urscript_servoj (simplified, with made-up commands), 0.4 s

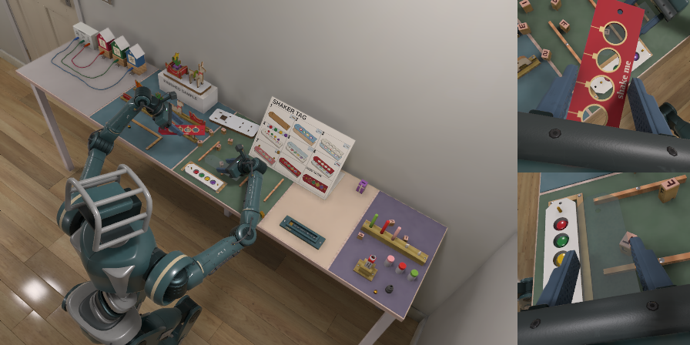R joints 80 15 -59 49 -68 76 -61, 618 1 67, 0 82 -57, 100 -1 -1, 56. L joints 92 35 -41 84 -94 102 -1, 540 171 256, 40 -46 -79, -75 -66 0, 55. Torso joints 245. Base. Camera -359 -724 1518, 55 31 -77, 57 -82 8
right: servoj([1.3893, 0.2644, -1.0362, 0.8632, -1.1928, 1.3230, -1.0708])
right: rq_move(126)
left: servoj([1.6048, 0.6136, -0.7184, 1.4695, -1.6359, 1.7827, -0.0136])
left: rq_move(126)
set_torso([0.245])
set_base([0.000, 0.000, 0.0000])

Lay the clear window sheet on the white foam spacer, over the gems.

right: servoj([1.3801, 0.2712, -1.0401, 0.9023, -1.1977, 1.3047, -1.0465])
right: rq_move(129)
left: rq_move(131)
